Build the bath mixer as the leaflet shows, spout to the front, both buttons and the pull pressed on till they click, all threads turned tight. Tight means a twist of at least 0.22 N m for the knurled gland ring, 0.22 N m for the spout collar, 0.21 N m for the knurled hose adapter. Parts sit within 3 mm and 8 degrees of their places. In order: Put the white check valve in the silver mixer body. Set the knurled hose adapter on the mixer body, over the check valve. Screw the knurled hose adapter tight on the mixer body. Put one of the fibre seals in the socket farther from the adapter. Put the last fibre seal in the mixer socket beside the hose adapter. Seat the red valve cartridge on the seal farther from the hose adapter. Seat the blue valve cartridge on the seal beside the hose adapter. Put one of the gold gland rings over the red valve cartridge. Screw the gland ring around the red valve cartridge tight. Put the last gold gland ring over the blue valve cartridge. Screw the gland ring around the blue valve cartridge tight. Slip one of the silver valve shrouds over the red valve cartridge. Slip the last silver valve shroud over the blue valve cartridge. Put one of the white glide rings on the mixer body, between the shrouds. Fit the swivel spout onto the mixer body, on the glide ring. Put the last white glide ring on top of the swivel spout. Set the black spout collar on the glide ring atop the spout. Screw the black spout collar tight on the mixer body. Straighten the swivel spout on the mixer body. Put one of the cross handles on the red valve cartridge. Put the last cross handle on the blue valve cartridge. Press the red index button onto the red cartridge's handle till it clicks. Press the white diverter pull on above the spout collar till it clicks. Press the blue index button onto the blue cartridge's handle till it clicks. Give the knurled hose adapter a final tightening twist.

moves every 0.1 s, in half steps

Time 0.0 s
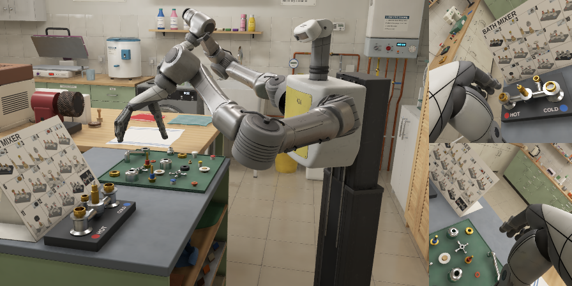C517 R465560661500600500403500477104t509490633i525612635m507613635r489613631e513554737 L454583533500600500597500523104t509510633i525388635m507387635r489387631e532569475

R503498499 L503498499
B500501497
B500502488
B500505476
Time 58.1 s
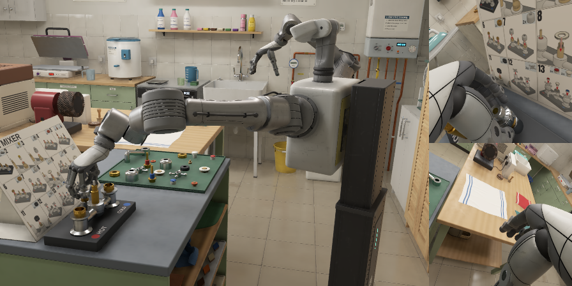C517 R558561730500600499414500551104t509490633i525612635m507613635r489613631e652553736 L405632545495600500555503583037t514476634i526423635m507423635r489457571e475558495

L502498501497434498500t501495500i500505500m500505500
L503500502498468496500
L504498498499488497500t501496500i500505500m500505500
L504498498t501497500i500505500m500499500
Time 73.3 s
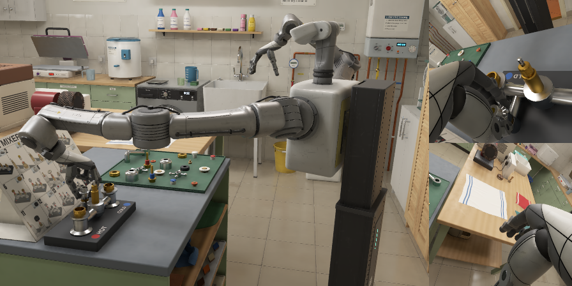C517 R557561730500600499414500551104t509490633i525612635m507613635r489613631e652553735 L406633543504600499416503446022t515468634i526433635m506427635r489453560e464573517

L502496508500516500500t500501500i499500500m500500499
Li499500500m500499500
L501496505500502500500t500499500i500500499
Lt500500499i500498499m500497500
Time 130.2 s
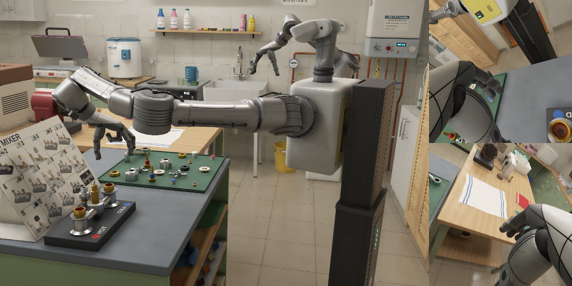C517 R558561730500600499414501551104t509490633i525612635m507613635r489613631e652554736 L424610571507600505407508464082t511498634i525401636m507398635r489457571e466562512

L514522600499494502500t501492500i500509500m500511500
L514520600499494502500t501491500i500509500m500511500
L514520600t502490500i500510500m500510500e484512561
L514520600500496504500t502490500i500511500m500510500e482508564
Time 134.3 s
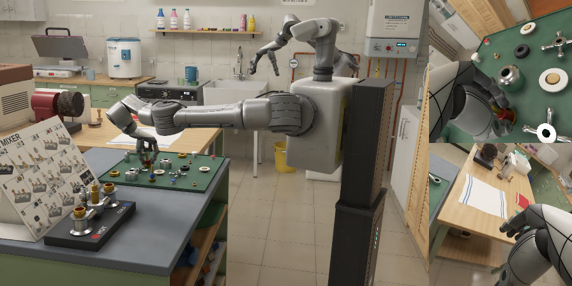C517 R558561730500600499414500551104t509490633i525612635m507613635r489613631e652554736 L434646658501600500413501450018t516466634i525431635m507431635r489457571e467582585

Lt501496500i500504500m500504500
Lt501496500i500504500m500504500
Lt500500499i501500500m500505500
Lt500496499i500502500m500501500
Lt501489496i499504498m500503498r500500498
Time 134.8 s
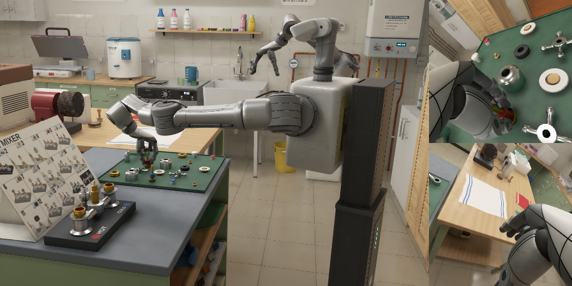C517 R558561730500600499414500551104t509490633i525612635m507613635r489613631e652554736 L434646658501600500413501450012t516464634i526435636m507436636r489457571e467582585

Lt501486496i499506498m500504498r500500497
Lt501488496r500500497
L502496497t501489497i499507498m500505498r500500497
L502484497t501489497r500500497e501486510
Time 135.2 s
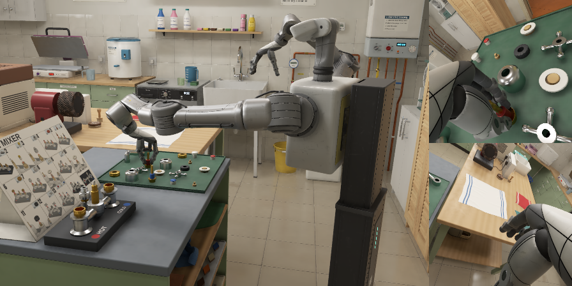C517 R558561730500600499414500551104t509490633i525612635m507613635r489613631e652554736 L434646658501600500413501450010t517461634i526435635m507436635r489457567e467582585

L502470497t501488497m499506497r500500497
L503464495t501488496r500499497
L505468496t501488496i498507498r500499497
L502480497t501488496r500499497
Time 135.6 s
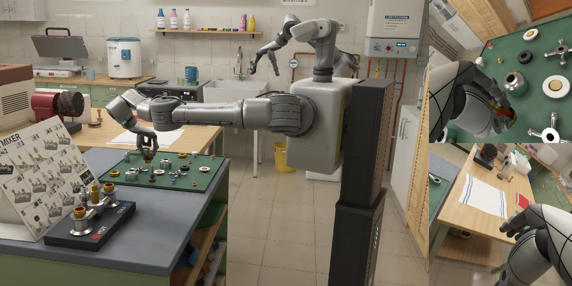C517 R558561730500600499414500551104t509490633i525612635m507613635r489613631e652554736 L434640658500600500413500450009t517461634i526435635m506436635r489456563e465578583

L502490497t501488496
Lt501487496r500499498
Lt500487495i498508497
L502494497t500487495i498509497m500506497r500498499
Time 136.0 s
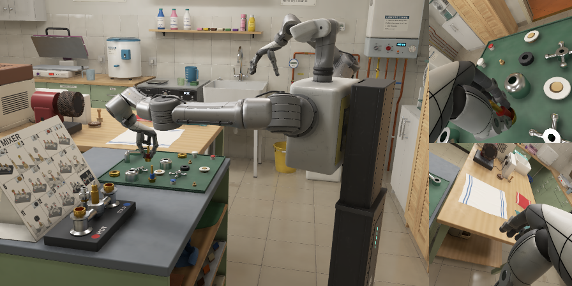C517 R558561730500600499414501551104t509490633i525612635m507613635r489613631e652554736 L434639658500600500413500450009t517461634i526435636m506436635r489455561e465578583

L501470494t500486495
L499442490500498500500t500486495
L485426470500492500500t500486495
L469430446500484500500t500485495e482460452
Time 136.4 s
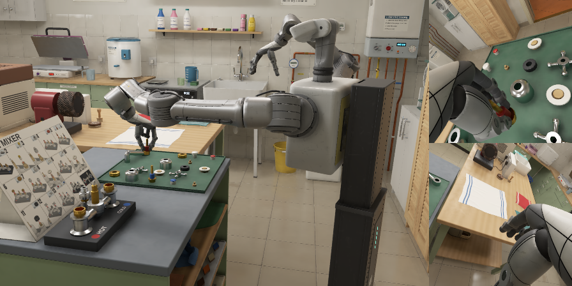C517 R558561730500600499414500551104t509490633i525612635m507613635r489613631e652554736 L432629656500600500415500448009t517461634i525435635m506437634r489453560e464573579

L456450426500478500500t500485495
L445474413500474500500t500485495
L442488407501470498500t500485495
L442490407500470500500t500485495e491496429
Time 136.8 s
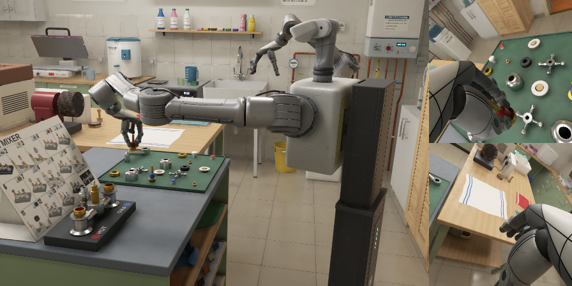C517 R558561730500600499414500551104t509490633i525612635m507613635r489613631e652554736 L423622641500600500424500435009t517461634i525435635m506436634r489453560e459569562

L445490406500470500500t500485495e494492433
L447488402500470500500t499485495e494490436
L451488400500470500500t499486495e502492431
L456490399500470500500t499486495e502496431
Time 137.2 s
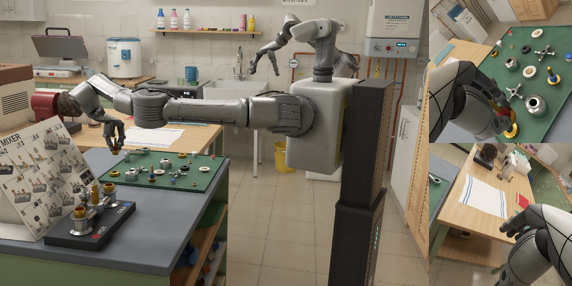C517 R558561730500600499414500551104t509490633i525612635m507613635r489613631e652554736 L409620618500600500443500418009t517461634i525435635m506436634r489453560e459567545

L462488397500470500500t499486495e510492426
L468490394500468500500t499486495
L474488393500468500500t499486495
L479488392500468500500t499486495
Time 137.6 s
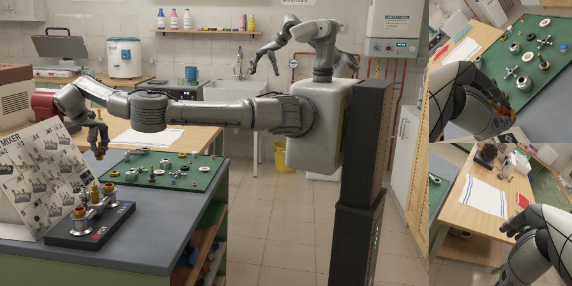C517 R558561730500600499414501551104t509490633i525612635m507613635r489613631e652554736 L401618596500600500464500407009t517461634i525435635m506436634r489453560e461565527

L486488391500468500500t499486495e526482418
L491488392500468500500t498486495
L496486390500468500500t498486495
L503488390500468500500t498486495
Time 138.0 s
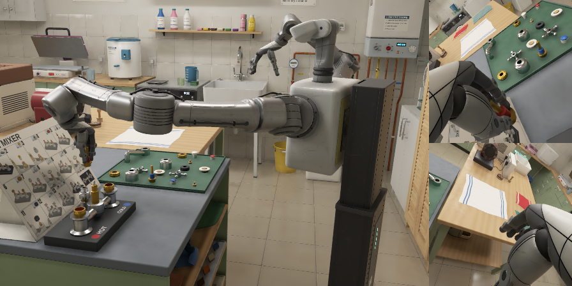C517 R558561730500600499414501551104t509490633i525612635m507613635r489613631e652554736 L398615573500600500487500401009t517461634i525435635m506437634r489453560e468561507

L511488390500468500500t498486495
L514488392500470500500t498486495
L520488393500470500500t498486495
L526488394500470500500t498486495
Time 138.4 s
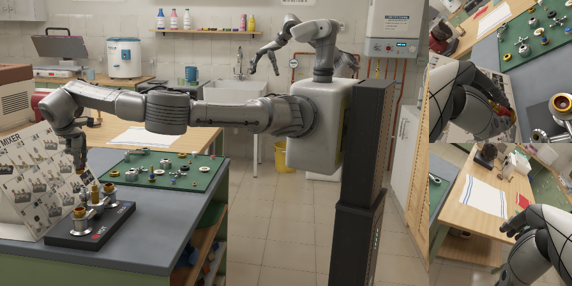C517 R558561730500600499414501551104t509490633i525612635m507613635r489613631e652554736 L401613549500600500511500401009t517461634i525435635m506437634r489453560e480556490

L533488396500470500500t498486495
L534488397500470500500t497486495
L537490396498472499500t497486495
L538490399498472499500t497486495
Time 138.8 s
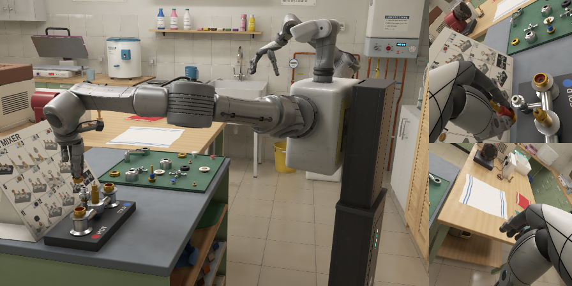C517 R558561730500600499414500551104t509490633i525612635m507613635r489613631e652554736 L407611527500600500533500406009t517461634i525435635m506437634r489453560e495549476

L536494402500472500500t497486495i499510497
L534502409500474500500t497486495
L525526440501484498500t497486495
L511546474t497486495i498509497m500506498
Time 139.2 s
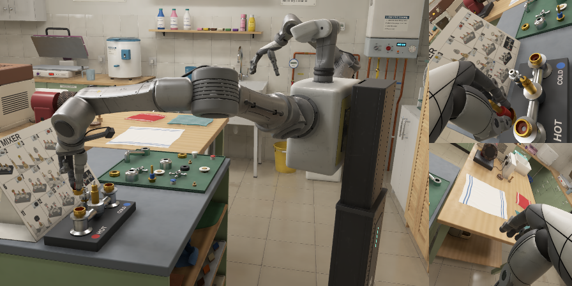C517 R558561730500600499414500551104t509490633i525612635m507613635r489613631e652553736 L413612509500600500548500413009t517461634i526435635m506437634r489453560e506542470

L501544494498498499500t497486495
L501530498t497486495
L504516500t497486495
L504510500t497486495
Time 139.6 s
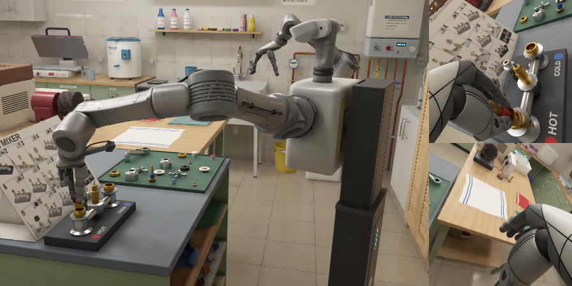C517 R557561730500600499414501551104t509490633i525612635m507613635r489613631e652553736 L414621508501600500550500413009t517461634i526435635m506437635r489453560e505543470

Lt496486495
L503500499t496486495
Lt496486495
Lt496486495
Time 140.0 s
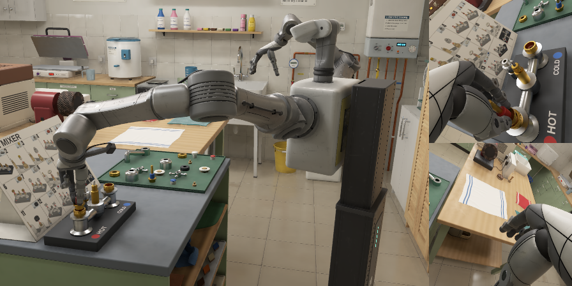C517 R558561730500600499414500551104t509490633i525612635m507613635r489613631e652553736 L414622508500600500550500413009t517461634i526435635m506437635r489453560e505544470

Lt496486495
Lt496486495
L502496501t496486495
L502496504t496486495
Lt496486495
Lt496486495
Lt496486495
Lt496486495
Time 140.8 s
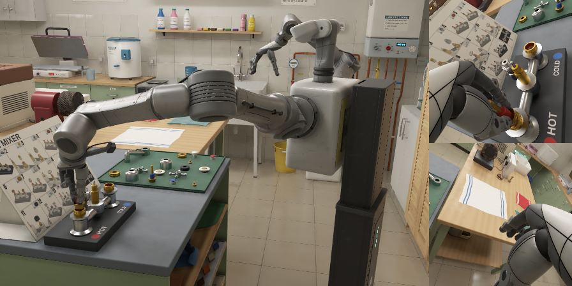C517 R558561730500600499414500551104t509490633i525612635m507613635r489613631e652553736 L414621508500600500550500413009t517461634i526435635m506437635r489453560e505544470

L501500498503500502500t496486495
L502504497510500503500t496486495
L502506497510500503500t495486495
L501506498506500501500t495486495
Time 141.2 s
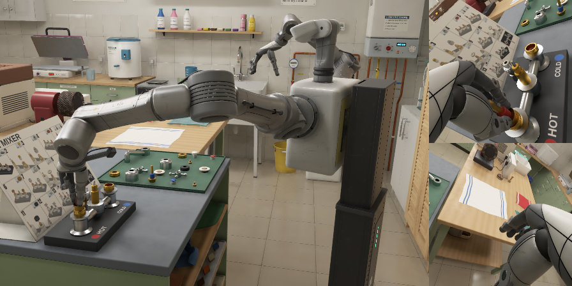C517 R558561730500600499414500551104t509490633i525612635m507613635r489613631e652553736 L414623508499600505550505413009t517461634i526435635m506437635r489453560e505544470

L500506500t495486495
L502506501t495486495
L503506499t495486495
Lt495486495
Lt495486496
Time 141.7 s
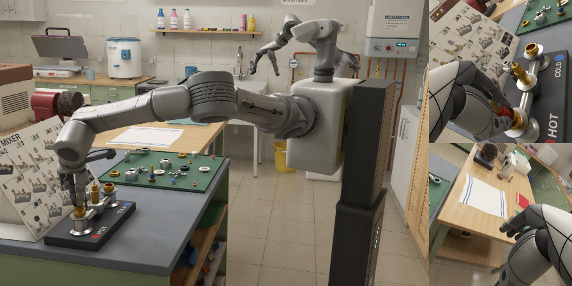C517 R558561730500600499414500551104t509490633i525612635m507613635r489613631e652553736 L414623508499600506550506413009t517461634i526436635m506437635r489453560e504544471

Lt495486496
Lt495486495
L503508499t496481493i498511496m500508497
L503512499t496479492i498512495m500508496
L503514499t496479492i497513495m500509496
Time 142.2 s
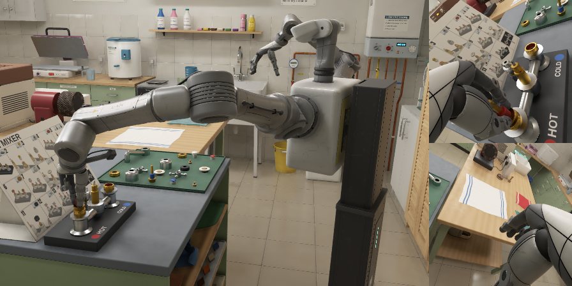C517 R558561730500600499414500551104t509490633i525612635m507613635r489613631e652553736 L414624508498600506550506413008t517461634i526436635m507437635r489453560e504544471

L503516499t496479492
L501514498500520500500t496479492
L498512499498558499500t496479492
L497512501498586499500t496479492e423554542
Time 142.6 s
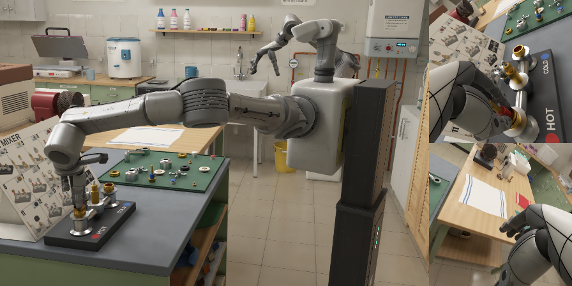C517 R558561730500600499414500551104t509490633i525612635m507613635r489613631e652553736 L414625508500600505525505403008t517461634i526435635m507437634r489453560e500548472

L497512501500594500500t496479492e412556557
L497510501500596500500t496479492
L499510502498596499500t495479492m500507497
L502510501497586498500t495480492
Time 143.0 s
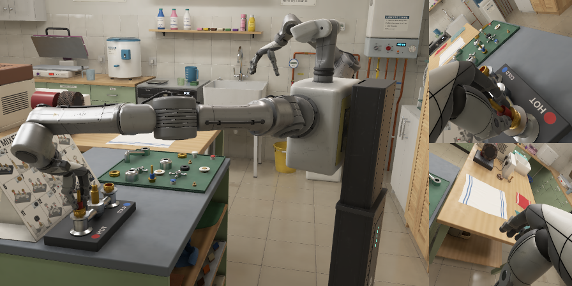C517 R558561730500600499414500551104t509490633i525612635m507613635r489613631e652553736 L413625508503600505458506409008t517460634i525434635m507439634r489453560e483559485

L502510501497568498500t495480492
L503506499497544498500t495480492m500505497
L505500499498520499500t495480493i498517494m500504498
L505498499t497490497i499509497m500502499
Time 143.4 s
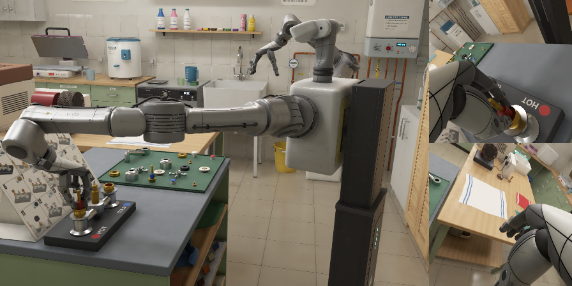C517 R558561730500600499414501551104t509490633i525612635m507613635r489613631e652554736 L413625509504600504436506423007t517460633i526433636m507441633r489453560e476564494

Lt500500499i499500500m500499500
Lt500501500i499499500
Li499499500m500499500
Lt500501500i500499500m500499500
Li500499500m500498500
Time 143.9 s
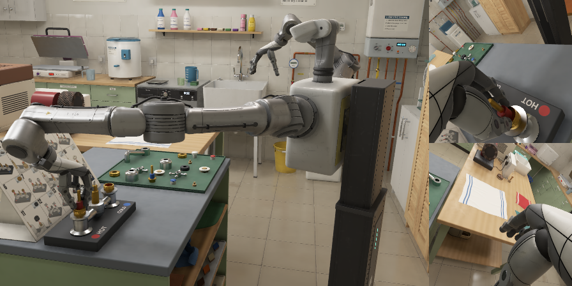C517 R558561730500600499414500551104t509490633i525612635m507613635r489613631e652554736 L413625509504600503436505423011t516463634i525431636m506439634r489453560e476564494

Lt499505500i500495500m500494500
Lt499509500i500494500m501488501r500502505
Li500496499m501487501
L503498499i500500499m500493501r500501506
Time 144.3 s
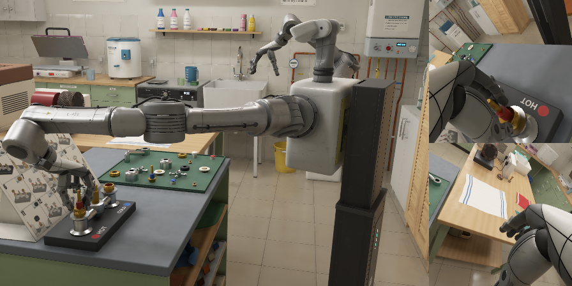C517 R558561730500600499414500551104t509490633i525612635m507613635r489613631e652554736 L413625508505600503436505423029t515471634i525426635m507426635r489455565e476564494

Li500501500m500499501r500501506
Lm500502500r500501505
Lm500502500
Lt500500501r500501502
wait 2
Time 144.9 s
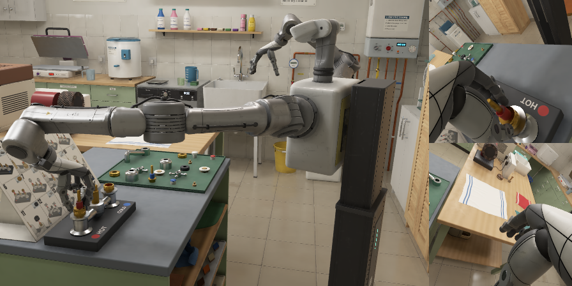C517 R558561730500600499414500551104t509490633i525612635m507613635r489613631e652554736 L413625508505600503436505424028t515472634i525427636m507427635r489457571e476564494

hold
L502468501
L504436505
L509414520500504500500e506460501
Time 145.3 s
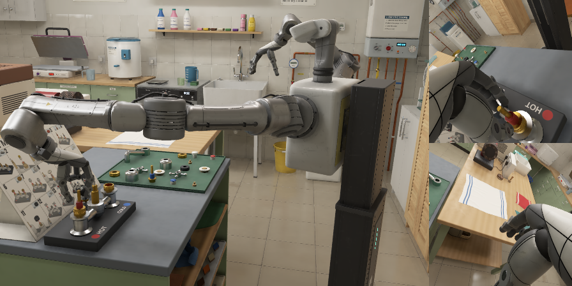C517 R557561730500600499414501551104t509490633i525612635m507613635r489613631e652554736 L413617509505600503436505424028t515472635i525427636m507427635r489457571e476561494

L515410537500508500500
L521432566500512500500
L528464589500516500500
L532494601500518500500
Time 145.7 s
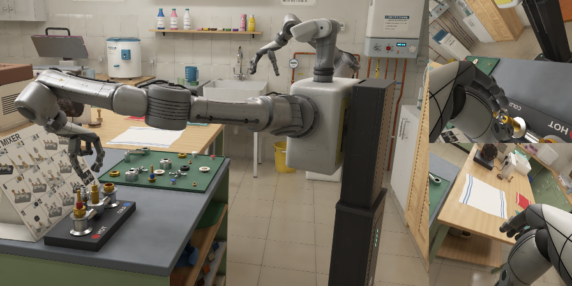C517 R558561730500600499414501551104t509490633i525612635m507613635r489613631e652553736 L418605524504600502428504431028t515472635i525427636m507427635r489457571e478554492

L533514604502518501500
L532524606502518501500e487504518
L532526606502518501500
L532526606502520501500
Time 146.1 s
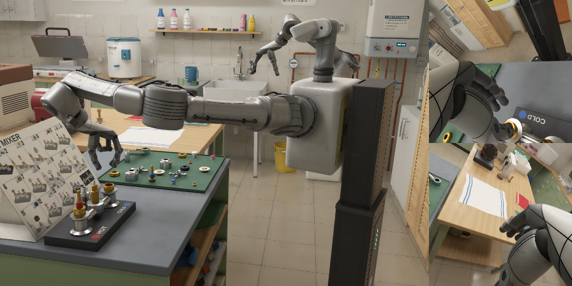C517 R558561730500600499414501551104t509490633i525612635m507613635r489613631e652553736 L424610547504600501419503441028t515472635i525427636m507427635r489457571e476555495

L532526601502518501500
L531526603502518501500
L531526603502518501500e470516550
L533526604502518501500e469514556
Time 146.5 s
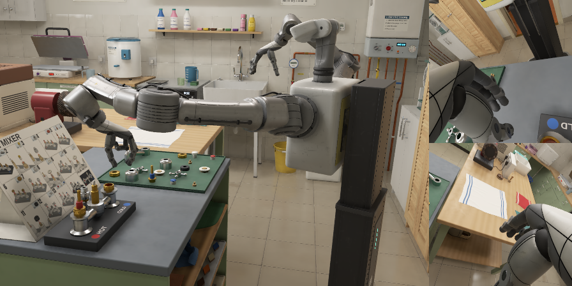C517 R558561730500600499414501551104t509490633i525612635m507613635r489613631e652554736 L431616569503600501412503453028t515472635i525427636m507427635r489457571e470558503

L531524603502518501500e467520562
L532524601502520501500e470520566
L532524601501518503500
L532524601501518503500
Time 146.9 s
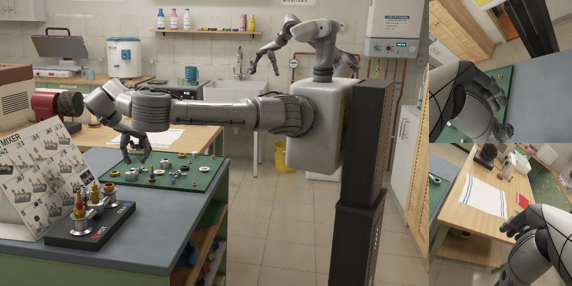C517 R558561730500600499414501551104t509490633i525612635m507613635r489613631e652554736 L437622592502600500406502466028t515472635i525427636m507427635r489457571e464562517

L531526600502518501500
L531526603502518501500e479522588
L529524599501518503500
L526522581501516503500
